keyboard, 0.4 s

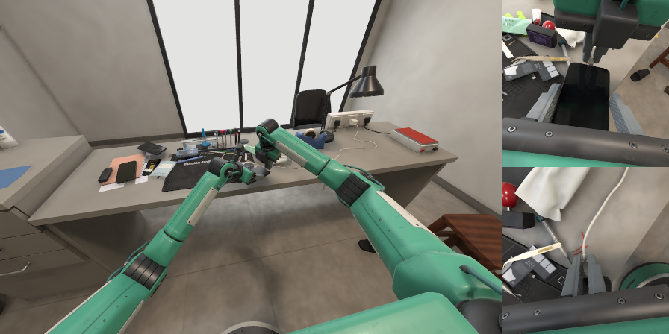R 84 508 627, 9 99 13, 77 2 -64, 8. L 16 497 566, 58 58 57, 70 0 -71, 71. Camera 565, 0 63 77, 100 0 0

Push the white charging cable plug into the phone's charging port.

R> a5 w2 x8 L> x16
